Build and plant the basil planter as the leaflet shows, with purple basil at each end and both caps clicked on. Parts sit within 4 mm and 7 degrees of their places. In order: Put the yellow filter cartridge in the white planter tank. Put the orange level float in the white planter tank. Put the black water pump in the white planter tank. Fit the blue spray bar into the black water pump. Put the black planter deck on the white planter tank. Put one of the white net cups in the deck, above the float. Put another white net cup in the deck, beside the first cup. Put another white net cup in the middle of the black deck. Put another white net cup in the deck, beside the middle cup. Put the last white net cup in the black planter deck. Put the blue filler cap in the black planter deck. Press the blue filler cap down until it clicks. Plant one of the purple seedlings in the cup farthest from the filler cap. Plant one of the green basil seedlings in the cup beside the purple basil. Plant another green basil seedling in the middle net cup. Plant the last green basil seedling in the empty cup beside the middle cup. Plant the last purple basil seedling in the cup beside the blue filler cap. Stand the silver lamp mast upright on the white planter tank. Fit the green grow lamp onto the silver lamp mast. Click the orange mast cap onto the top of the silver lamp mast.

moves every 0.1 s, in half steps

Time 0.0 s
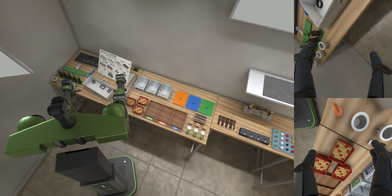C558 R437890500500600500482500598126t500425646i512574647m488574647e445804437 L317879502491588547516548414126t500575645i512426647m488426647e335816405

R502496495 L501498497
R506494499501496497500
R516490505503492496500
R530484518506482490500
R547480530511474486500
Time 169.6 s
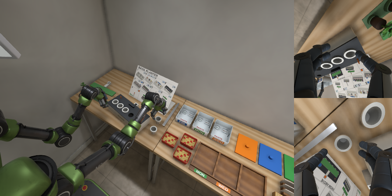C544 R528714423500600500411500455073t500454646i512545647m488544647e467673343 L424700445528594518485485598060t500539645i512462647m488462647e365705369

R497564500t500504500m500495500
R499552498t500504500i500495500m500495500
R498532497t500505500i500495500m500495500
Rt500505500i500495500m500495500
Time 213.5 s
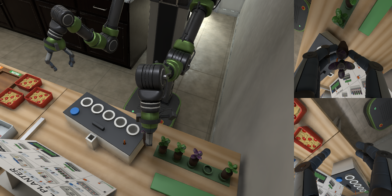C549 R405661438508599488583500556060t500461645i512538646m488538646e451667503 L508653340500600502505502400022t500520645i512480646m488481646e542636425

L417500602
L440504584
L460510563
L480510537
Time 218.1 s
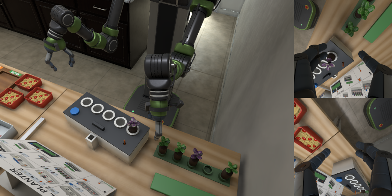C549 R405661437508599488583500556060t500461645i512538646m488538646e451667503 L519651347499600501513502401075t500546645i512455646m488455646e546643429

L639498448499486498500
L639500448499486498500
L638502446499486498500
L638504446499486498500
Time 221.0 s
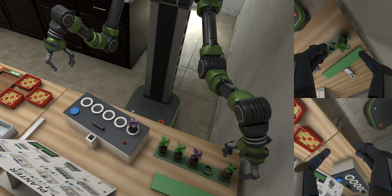C549 R405660437508599488583500556060t500461645i512538646m488538646e451667503 L589663318501600500538500408074t500546645i512455646m488455646e580635416

L501556506t500495500i500505500m500505500
L503570505t500495500i500505500m500505500
L503572505t500495500i500505500m500505500
L502568504t500495500i500505500m500505500
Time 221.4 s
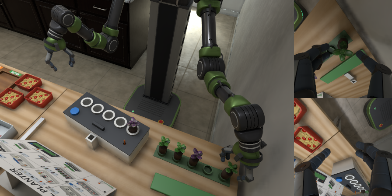C549 R405660437508599488583500556060t500461645i512538646m488538646e451667503 L589673319500600500538500408061t500539646i512461646m488462646e580639419

L499554503t500495500i500505500m500505500
L499542503t500495500i500505500m500505500
L499526503t500495500i500505500m500505500
Lt500495500i500505500m500505500
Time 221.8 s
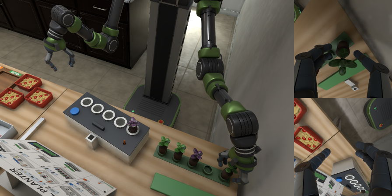C549 R405660437508599488583500556060t500461645i512538646m488538646e451667503 L589681318500600500538500408050t500534646i512467647m488467647e580641420

Lt500495500i500505500m500505500
Lt500495500i500505500m500505500
Lt500495500i500505500m500505500
Lt500495500i500505500m500505500
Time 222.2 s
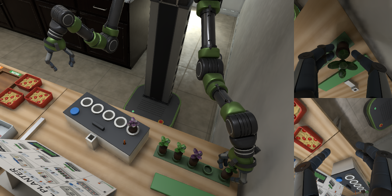C549 R405660437508599488583500556060t500461645i512538646m488538646e451667503 L589681318500600500538500408038t500528646i512472647m488473647e580641420

Lt500495500i500505500m500505500
Lt500495500i500505500m500505500
Lt500495500i500505500m500505500
Lt500495500i500505500m500505500
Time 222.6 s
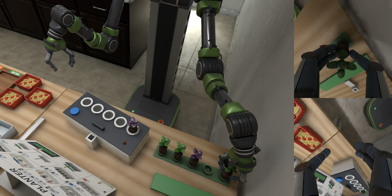C549 R405660437508599488583500556060t500461645i512538646m488538646e451667503 L589681318500600500538500408027t500523646i512478647m488478647e580641420

Lt500499500i500501500m500501500
Lt500496498i500502499m500502499
Lt500493497i500505498m500505498
hold
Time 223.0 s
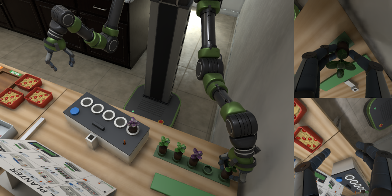C549 R405660437508599488583500556060t500461645i512538646m488538646e451667503 L589681318500600500538500408025t500521645i512478646m488479646e580641420

hold
L500482504i500505499
L500464504
L499436503
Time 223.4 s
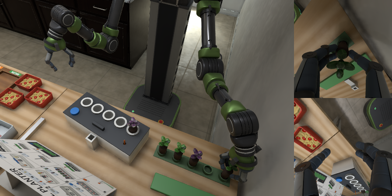C549 R405660437508599488583500556060t500461645i512538646m488538646e451667503 L589679319500600500538500408024t500520645i512479646m488479646e580641420

L499412503
L497388504501502502500
L494370505501504502500
L483360511503506501500
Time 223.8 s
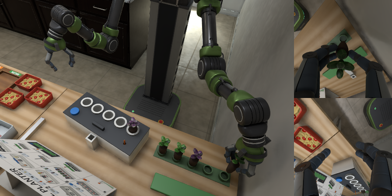C549 R405660437508599488583500556060t500461645i512538646m488538646e451667503 L589661319500600500537500407023t500520645i512479646m488480646e580637417

L470360515
L446370525502506499500
L424384536
L402406545502506499500
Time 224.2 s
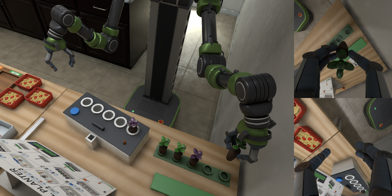C549 R405660437508599488583500556060t500461645i512538646m488538646e451667503 L580642322500600500535500406023t500520644i512480646m488480646e577630413

L388426552
L378444555503504501500
L372458558503504501500
L369468560503506501500
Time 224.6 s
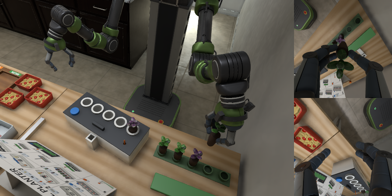C549 R405661437508599488583500556060t500461645i512538646m488538646e451667503 L561633331500600501532501405023t500520644i512480646m488480646e567630414

L367476560
L366482559501506502500
L366486559
L367490560503504501500
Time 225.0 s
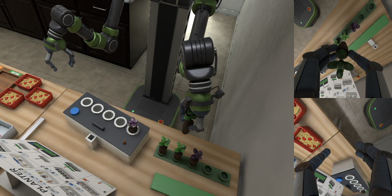C549 R405661437508599488583500556060t500461645i512538646m488538646e451667503 L540630340500600502530502405023t500520644i512480646m488480646e555631417

L367492560502504499500
L367496560502506499500
L367500560
L367504560503506501500
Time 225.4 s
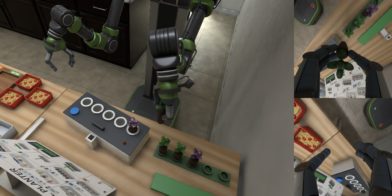C549 R405661437508599488583500556060t500461645i512538646m488538646e451667503 L519630349500600502527502404023t500520644i512480646m488480646e543632422

L366508559
L368514558503504501500
L371522559501504502500
L376536556501506502500
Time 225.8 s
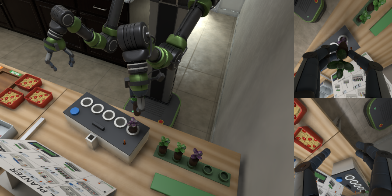C549 R405661437508599488583500556060t500461645i512538646m488538646e451667503 L498633358500600504525504403023t500520644i512480646m488480646e532631427

L386554553
L409580542501506502500
L437598530
L466598517
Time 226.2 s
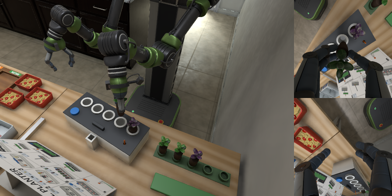C549 R405661438508599488583500556060t500461645i512538646m488538646e451667503 L483645364500600504522504403023t500520644i512480646m488480646e527634434

L487582509500502500500
L497552504
L502526504500502500500
Lt500497500i500505499m500505499
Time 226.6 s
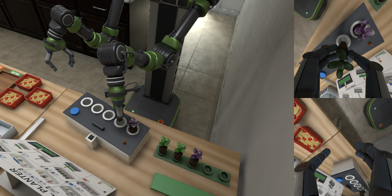C549 R405661437508599488583500556060t500461645i512538646m488538646e451667503 L482654365500600504521504402023t500520644i512480646m488480646e528639437

hold
hold
Lt500494499
hold
L503498501
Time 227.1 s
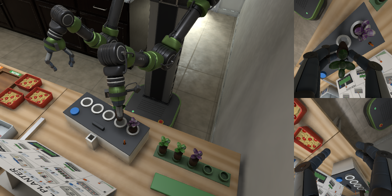C549 R405661438508599488583500556060t500461645i512538646m488538646e451667503 L482654365500600504521504402022t500520646i512481646m488481646e528639437

L504498500
hold
L504498500
L504498500
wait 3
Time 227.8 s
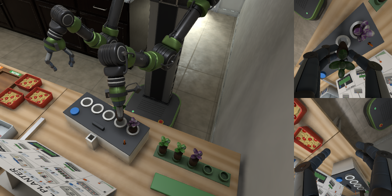C549 R405661438508599488583500556060t500461645i512538646m488538646e451667503 L482654365500600504521504402022t500520646i512481646m488481646e528639437

L502506504496500497500
L502514504494500496500
L502522504494500496500
L502524504
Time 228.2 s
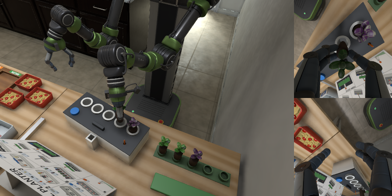C549 R405661438508599488583500556060t500461645i512538646m488538646e451667503 L482656365502600502521501402022t500520646i512481646m488481646e528640439

L504524503
L503526501
L503538501
L503550501
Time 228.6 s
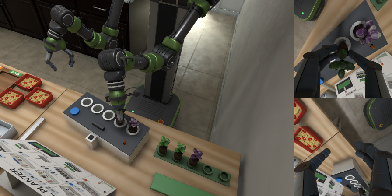C549 R405661438508599488583500556060t500461645i512538646m488538646e451667503 L482661365502600501521501402022t500520646i512481646m488481646e529642440

L504556503
L503550501
L503534501
hold
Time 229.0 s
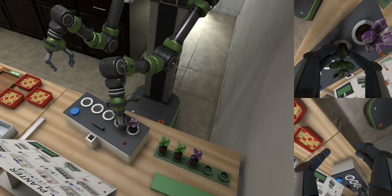C549 R405661438508599488583500556060t500461645i512538646m488538646e451667503 L482669365502600501521501402021t500519645i512481646m488481646e531645442

hold
hold
hold
Lt500496499m500503499
L504502503500502500500t500499500i500501500m500501500
